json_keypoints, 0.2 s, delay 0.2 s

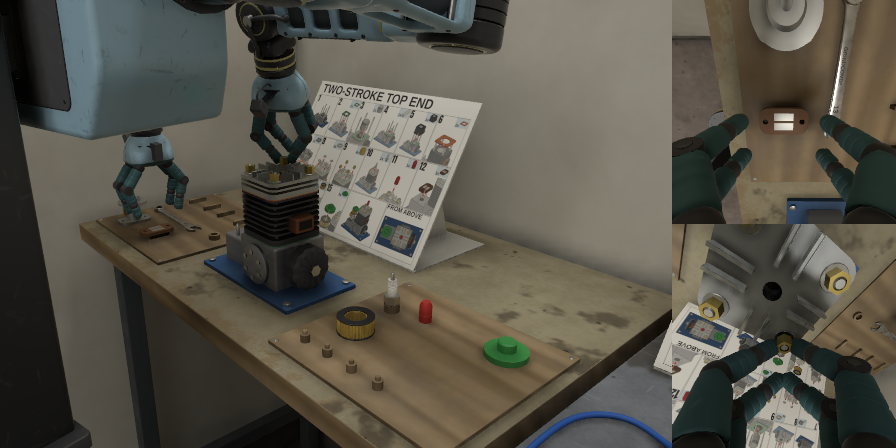R 424 76 194, 29 12 -95, -36 93 1, 7, tips 18 -11 130, 19 12 130, -19 4 131, -19 -6 130. L 359 360 62, 0 0 -100, 98 -21 0, 64, tips 18 40 131, 19 -40 131, -19 -40 131, -19 40 131. Base. Camera -278 -561 412, 74 57 -34, 61 -79 0
{"right": {"points": [389.5, 61.6, 308.3, 428.7, 63.2, 194.0, 418.8, 88.7, 194.3], "thumb": [17.9, -11.2, 130.3], "index": [18.6, 12.3, 130.4], "middle": [-18.6, 4.1, 130.6], "ring": [-18.6, -6.4, 130.3]}, "left": {"points": [359.1, 360.6, 182.4, 400.3, 351.6, 62.5, 318.2, 368.9, 62.4], "thumb": [18.3, 40.1, 131.3], "index": [18.6, -39.9, 131.3], "middle": [-18.6, -39.9, 130.8], "ring": [-18.6, 39.8, 130.9]}, "base": [0.0, 0.0, 0.000]}

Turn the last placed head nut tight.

{"right": {"points": [388.6, 64.1, 309.6, 426.7, 63.7, 195.4, 422.1, 83.1, 195.5], "thumb": [18.1, 1.0, 124.9], "index": [18.6, -7.6, 120.5], "middle": [-18.6, -15.8, 119.0], "ring": [-18.6, 12.0, 119.7]}, "left": {"points": [359.2, 360.4, 182.4, 400.4, 351.4, 62.5, 318.1, 368.8, 62.4], "thumb": [18.4, 39.7, 131.1], "index": [18.6, -39.7, 131.3], "middle": [-18.6, -40.4, 130.7], "ring": [-18.6, 40.2, 130.9]}}
